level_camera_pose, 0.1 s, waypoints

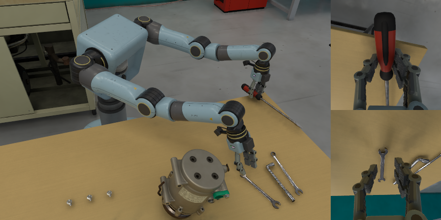R 293 774 586, 34 91 -21, 73 -12 67, 35. L 438 799 1040, 0 100 0, 88 0 47, 28. Camera 824, 1 65 76, 100 -1 0
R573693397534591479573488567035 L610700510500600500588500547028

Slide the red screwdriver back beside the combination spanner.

R573693397535591479573488567035 L609699510501600499588500547000
